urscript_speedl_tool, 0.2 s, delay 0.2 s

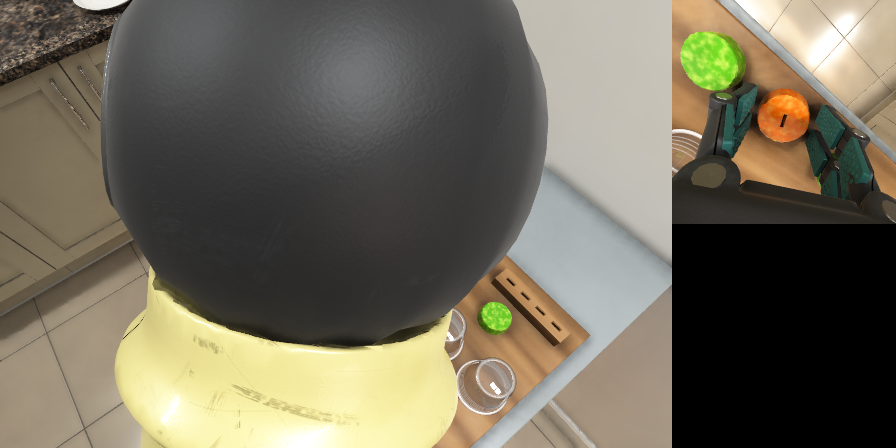R -143 652 410, 0 100 -1, -87 1 50, 65. Camera 1566, -3 87 49, 100 3 0

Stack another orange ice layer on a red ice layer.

speedl(in_tool([-0.001, 0.002, 0.000, 0.00, 0.00, 0.00]), a=5)
rq_move(153)
